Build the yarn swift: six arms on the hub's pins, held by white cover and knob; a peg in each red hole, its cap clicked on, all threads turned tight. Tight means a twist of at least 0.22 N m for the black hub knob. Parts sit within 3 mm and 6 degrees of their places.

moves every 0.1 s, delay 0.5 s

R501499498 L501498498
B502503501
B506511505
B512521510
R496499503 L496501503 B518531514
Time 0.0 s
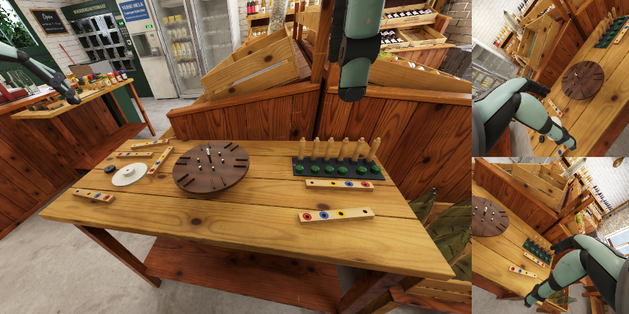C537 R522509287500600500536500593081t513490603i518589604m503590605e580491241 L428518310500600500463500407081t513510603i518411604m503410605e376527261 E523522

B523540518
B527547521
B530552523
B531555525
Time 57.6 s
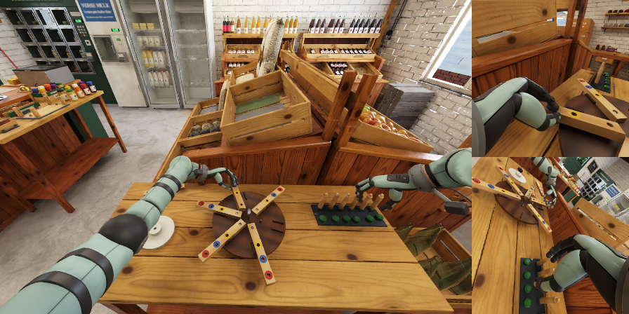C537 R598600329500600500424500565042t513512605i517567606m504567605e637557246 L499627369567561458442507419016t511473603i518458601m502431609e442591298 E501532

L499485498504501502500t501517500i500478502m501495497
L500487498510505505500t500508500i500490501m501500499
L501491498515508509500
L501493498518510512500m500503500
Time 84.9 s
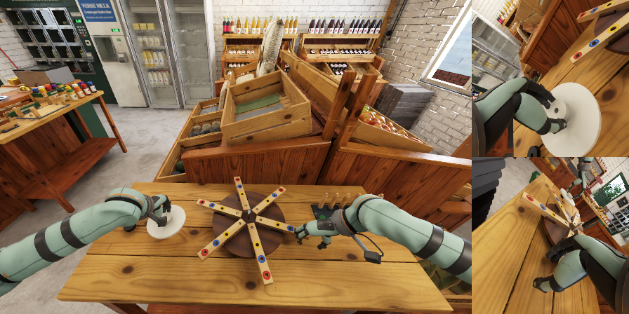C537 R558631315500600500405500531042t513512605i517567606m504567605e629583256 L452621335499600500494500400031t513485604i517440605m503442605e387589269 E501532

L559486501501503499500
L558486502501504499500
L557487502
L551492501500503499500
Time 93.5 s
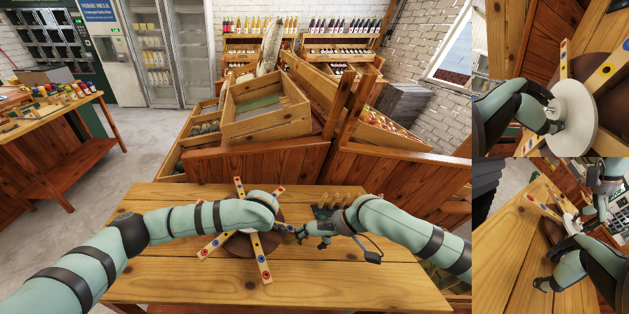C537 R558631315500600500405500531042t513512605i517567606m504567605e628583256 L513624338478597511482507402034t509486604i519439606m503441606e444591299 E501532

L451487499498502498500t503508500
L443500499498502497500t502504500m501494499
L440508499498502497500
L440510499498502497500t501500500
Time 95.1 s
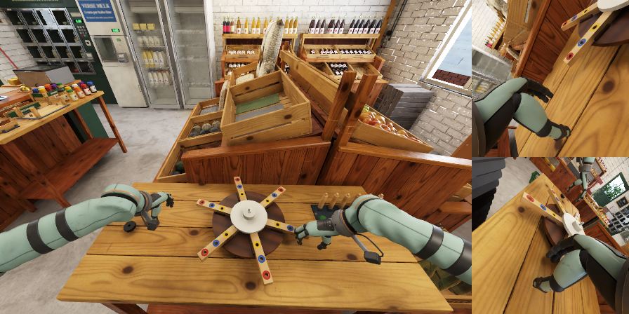C537 R558631315500600500405500531042t513512605i517567606m504567605e629583256 L433627337494600502471501404058t513496604i518426606m504426605e378578262 E501532

L479514499
L492511498
L499506498500500500500
hold
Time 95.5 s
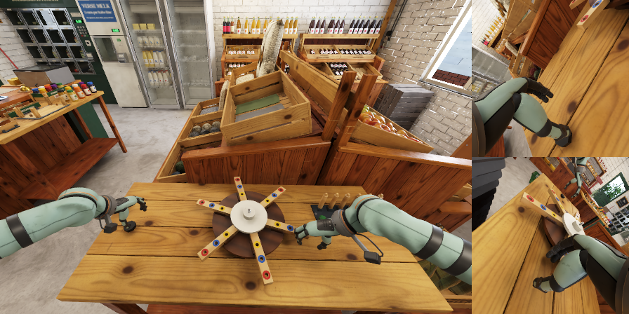C537 R558631315500600500405500531042t513512605i517567606m504567605e629583256 L412632337499600501468500405058t513496604i518426606m504426605e372569252 E501532

hold
hold
hold
L501498500
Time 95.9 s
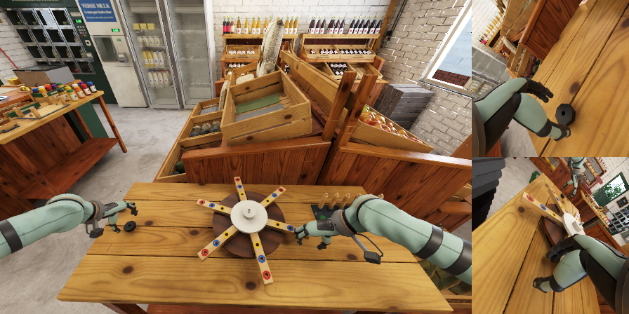C537 R558631315500600500405500531042t513512605i517567606m504567605e629583256 L407638337500600500467500405058t513496604i518426606m504426605e372570250 E501532

L502498500
hold
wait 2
L501504499t500494500i500504500m500505500
L501510499
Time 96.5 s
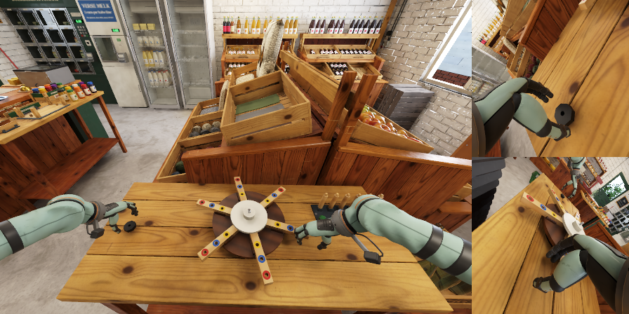C537 R558631315500600500405500531042t513512605i517567606m504567605e629583256 L407638337500600500468500405058t513496604i518426606m504426605e372570251 E501532

L501512499i500504500m500505500
L500510499t500495500i500504500m500505500
L500507499t500495500i500504500m500505500
L500504499i500504500m500505500
Lt500496500i500505500m500505500
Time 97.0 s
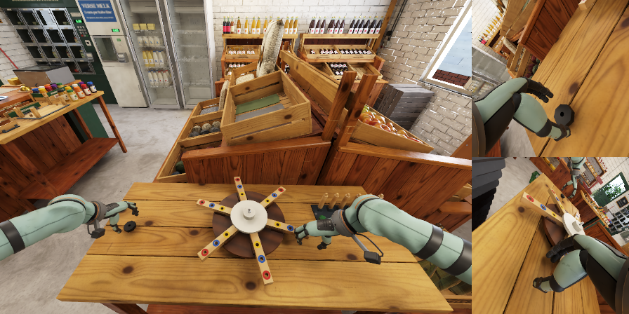C537 R558631315500600500405500531042t513512605i517567606m504567605e629583256 L407639337500600500467500405054t513494604i518427606m504428605e372572251 E501532

Lt500496500i500505500m500505500
Lt500496500i500505500m500505500
Lt500496500i500506500m500505500
Lt500501500i500506500m500499500
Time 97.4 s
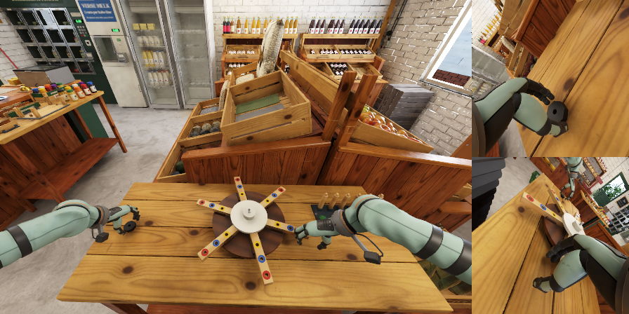C537 R558631315500600500405500531042t513512605i517567606m504567605e629583256 L407644337500600500467500405042t513488604i518432606m504434605e373575251 E501532

Lt500496499i500503499m500501499
Lt501486498i500508498m500504499
Lt502476494i499513496m500508498
Lt502474493i499515496m500508498
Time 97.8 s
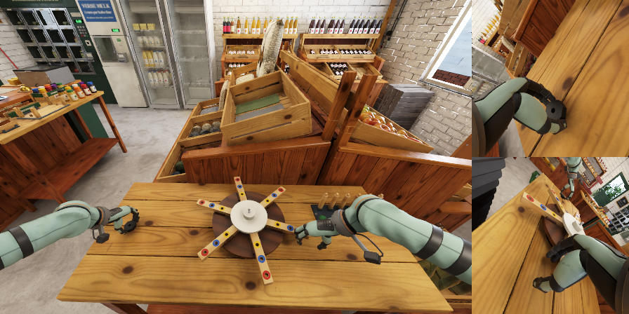C537 R558631315500600500405500531042t513512605i517567606m504567605e629583256 L407644337500600500467500405034t513485605i518438606m504439605e373575251 E501532

Li499516496m500509498
Lm500510497
hold
L501497499500499500500
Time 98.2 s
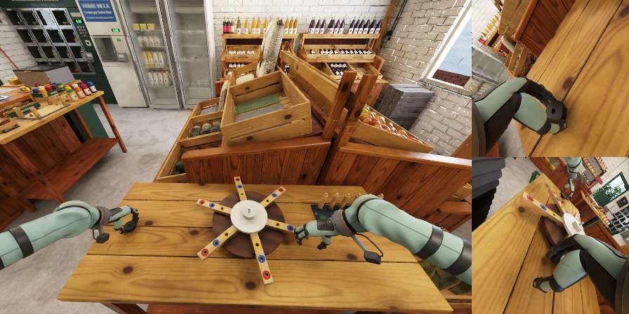C537 R558631315500600500405500531042t513512605i517567606m504567605e629583256 L407644337500600500467500405033t513485604i518440605m504439605e373575251 E501532

L502489499
L507480499500497500500
L522474499500493500500
L538473499500490500500
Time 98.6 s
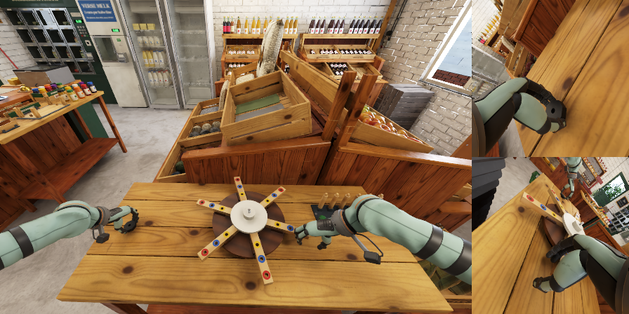C537 R558631315500600500405500531042t513512605i517567606m504567605e629583256 L407644337500600500467500405031t513484604i517440605m503440605e373575251 E501532

L549477500500489500500
L555481500500488500500
L557483500500487499500
L557484499500487499500
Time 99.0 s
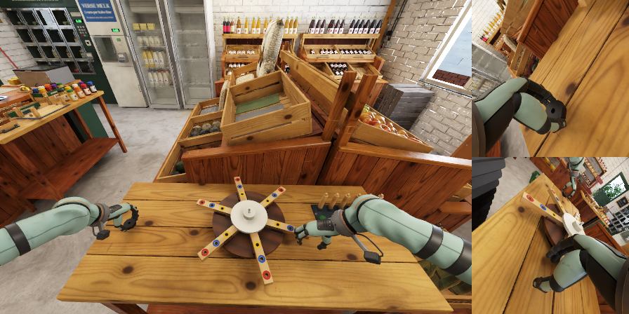C537 R558631315500600500405500531042t513512605i517567606m504567605e629583256 L412637337500600500473500404031t513484604i517440605m503440605e373572252 E501532

L556484499500488500500
L556483499500488500500
L556483499500488500500
L556484499500487500500
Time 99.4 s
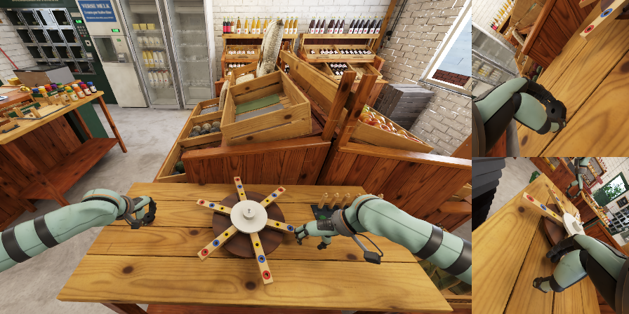C537 R558631315500600500405500531042t513512605i517567606m504567605e629583256 L435629337500600500491500400031t513484604i517440605m503440605e379580262 E501532

L556484499500487500500
L556484500500487500500
L555484500501488500500
L555484499501488500500e560484529
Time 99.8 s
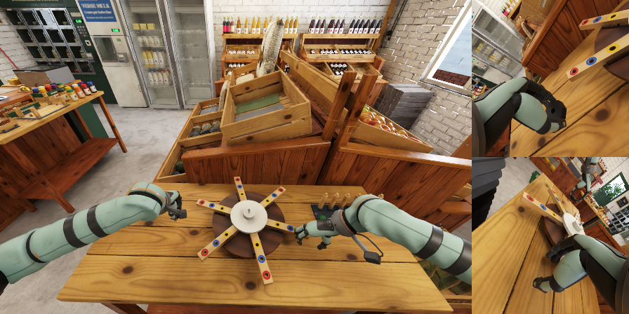C537 R558631315500600500405500531042t513512605i517567606m504567605e629583256 L462622337500600500512500401031t513484604i517440605m503440605e395588280 E501532

L556484498500488500500e557462531
L554485498500488500500e554446528
L545491499501489499500e549452518
L535498499501491499500e540468507
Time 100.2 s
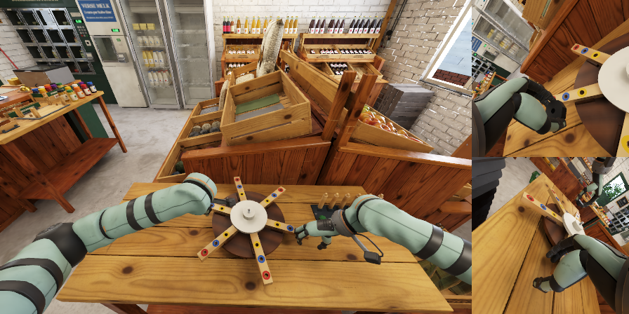C537 R558631315500600500405500531042t513512605i517567606m504567605e629583256 L484616338500600500528500404031t513484604i517440605m503440605e420589295 E501532

L519505499500494499500e525488501
L506507499
L500505499
hold
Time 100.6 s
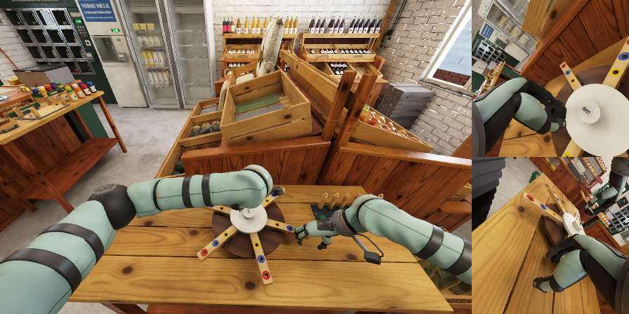C537 R558631315500600500405500531042t513512605i517567606m504567605e628583255 L507612338499600500545501410031t513484604i517440605m503440605e444570307 E501532

hold
hold
hold
hold
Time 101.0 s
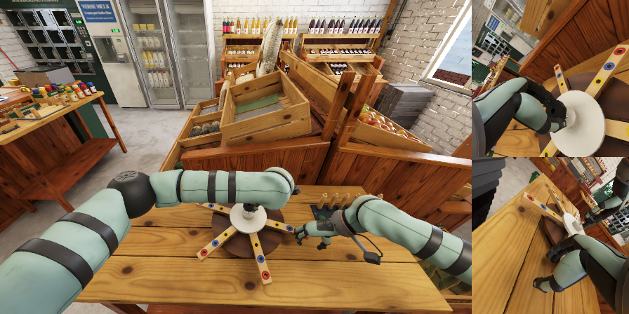C537 R557631315500600500405500531042t513512605i517567606m504567605e628583256 L513615338500600500549500413031t513484604i517440605m503440605e451568307 E501532

L497498499
hold
hold
L499499498
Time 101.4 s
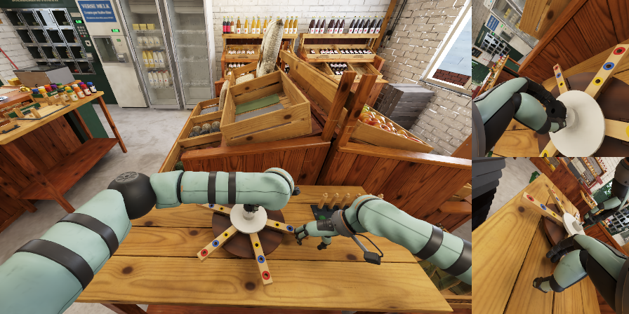C537 R558631315500600500405500531042t513512605i517567606m504567605e628583256 L513615338500600500549500413031t513484604i517440605m503440605e451568307 E501532

Lt501475493
hold
L499499499500500501500
L499500499499500501500
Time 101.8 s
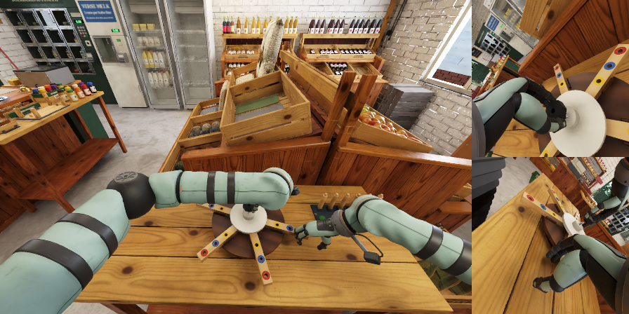C537 R558631315500600500405500531042t513512605i517567606m504567605e628583256 L513615338500600500549500413031t513484604i517440605m503440605e450568307 E501532

L499501499
L499502499
L499502499
L499503499
L499504499
L499504499
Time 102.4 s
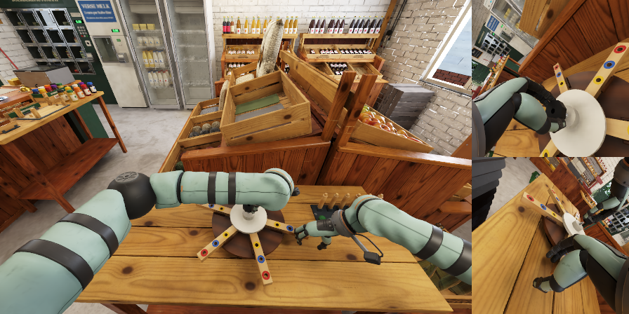C537 R558631315500600500405500531042t513512605i517567606m504567605e628583256 L513616338499600499549500413031t512484604i517440605m503440605e451568307 E501532

L499503499
L499502498
hold
hold
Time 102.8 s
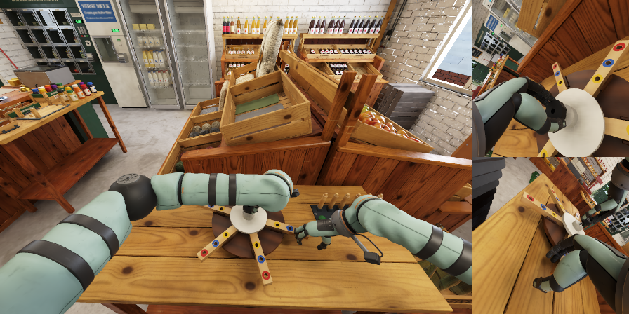C537 R558631315500600500405500531042t513512605i517567606m504567605e628583256 L513618338499600499549500413031t512484604i517440605m503440605e451569307 E501532

L499499498500509500500t501474492i500517495
L499499498500522500500
L499499498500537500500t502473492i500518495m501511497
L499499497500550500500
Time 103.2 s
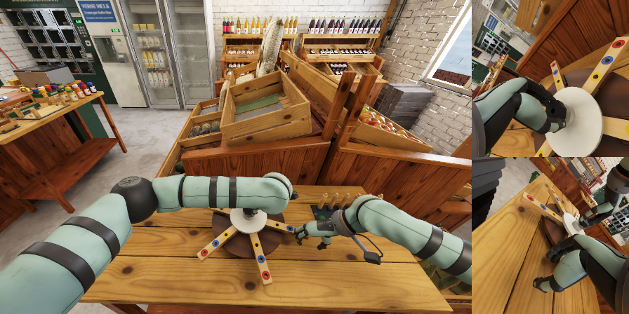C537 R558631315500600500405500531042t513512605i517567606m504567605e628583256 L513619338499600499549500413031t512483604i517440605m503439605e451570306 E501532

L499499497500557500500
L499500497500559499500m500511496
L498500497500559499500
L498500497500558500500
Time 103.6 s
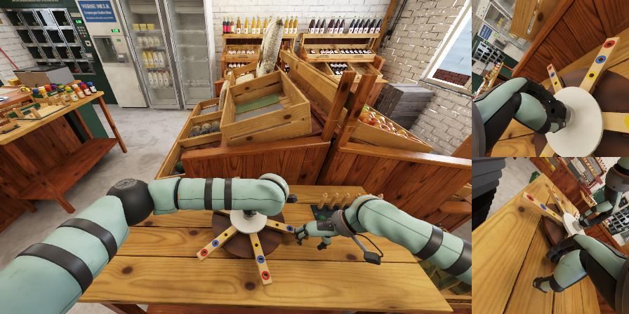C537 R557631315500600500405500531042t513512605i517567606m504567605e628583255 L513619338498600499520500402031t512483604i518440605m503439605e443575306 E501532

L498500498499558500500
L497500499499558499500
L497499499499557499500
L497499499499558499500
